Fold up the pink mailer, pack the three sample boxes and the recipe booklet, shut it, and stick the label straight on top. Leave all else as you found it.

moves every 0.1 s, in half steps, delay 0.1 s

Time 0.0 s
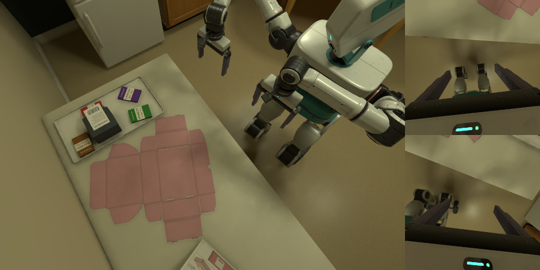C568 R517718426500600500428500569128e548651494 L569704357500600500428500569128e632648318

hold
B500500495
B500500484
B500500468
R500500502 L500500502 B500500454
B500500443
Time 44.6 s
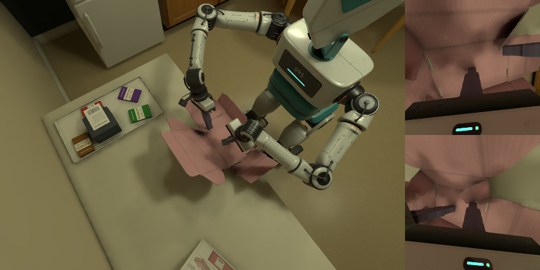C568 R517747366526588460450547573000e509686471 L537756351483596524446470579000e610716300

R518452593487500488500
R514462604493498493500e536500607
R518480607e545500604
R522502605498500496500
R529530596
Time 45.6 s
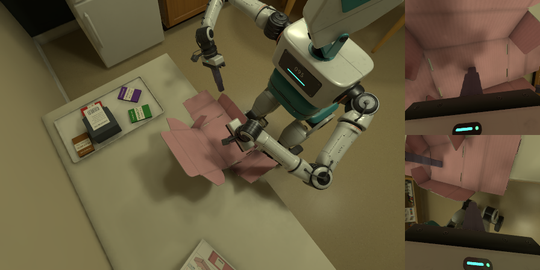C568 R532749413533580450455560566000e533694517 L537756351483596524446471579000e610716300

R500494444495500493500
R476484449494500495500
R463484452502500500500
R466490448509500505500e454484442
R478496443513500510500e453480432
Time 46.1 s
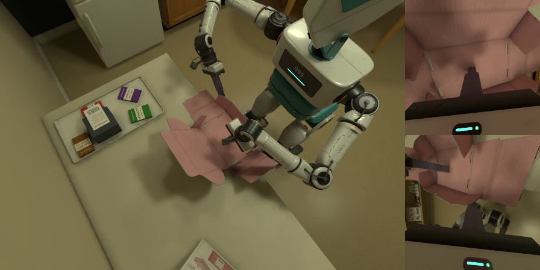C568 R529747399535579449456562565000e522692504 L537756351483596524446471579000e610715300

R489502440513500510500e458476429
R493508439511500507500e462482425
R493510439509502507500
R500512444507502507500
R512514451507500507500
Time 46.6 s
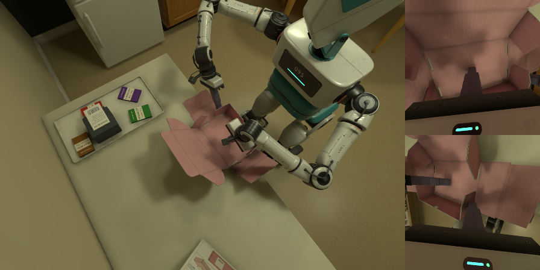C568 R526748383529586459452550572000e512687484 L537756351483596524446471579000e610716300

R532518465507500507500
R547520479507500507500
R546516489506500505500
R531508493
R487488490498500498500
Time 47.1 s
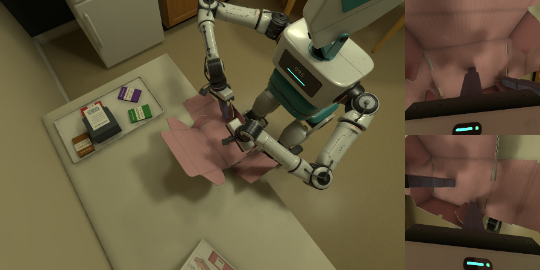C568 R536752376524590464449543574000e510685474 L537756351483596524446470579000e610716300

R443468487493500493500e503496512
R418454495485500488500
R415452502479500486500
R445472504487500490500
hold
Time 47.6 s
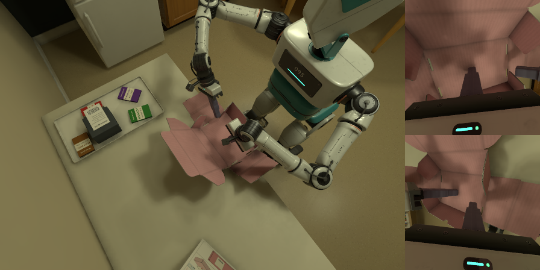C568 R520742375531583454453555569000e511687480 L537756351483596524446471579000e610716300

R498500498
hold
hold
hold
hold
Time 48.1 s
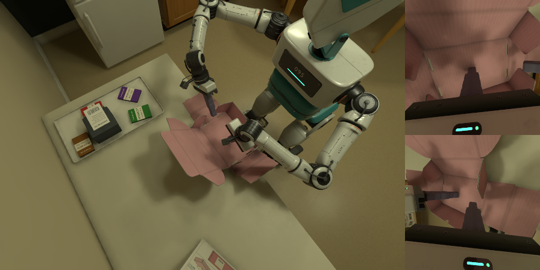C568 R519741375531583454453555569000e511687480 L537756351483596524446470579000e610716300

R471498539494506497500
R447494578489514493500
R450504601487520486500
R464518605490524483500
R473530610492528479500
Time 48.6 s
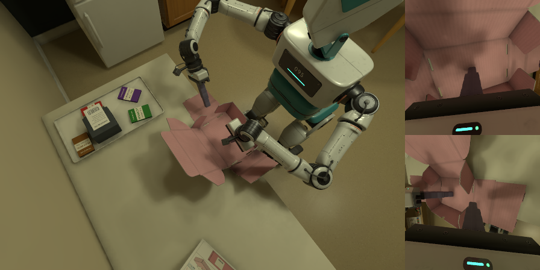C568 R511742392531577444465564569000e520693502 L537756351483596524446470579000e610716300

R481536611495530477500
R484538609495530477500
R484542601494526479500
R491556565495512491500
R501568522493496505500
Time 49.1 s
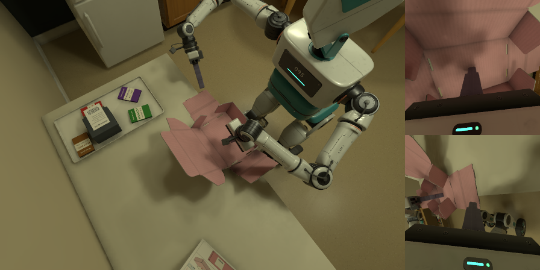C568 R505752421528567432497572569000e538695521 L537756351483596524446470579000e610716300

R514558483494486513500
R522534464496484516500
R520494466496486516500
R515458476495488511500
R509434473497492510500
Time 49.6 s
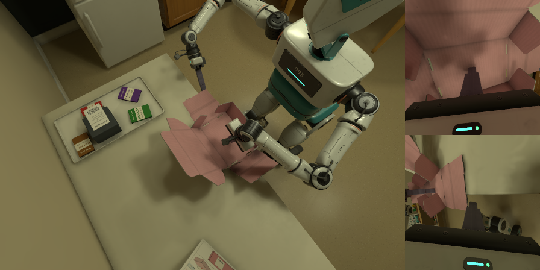C568 R510759417528567431480574564000e537696520 L537756351483596524446471579000e610716300

R508426465499494506500
R507428453500496502500
R509436441500496500500e465488470 Le504512502
R513460425502490500500
R514484413504486502500
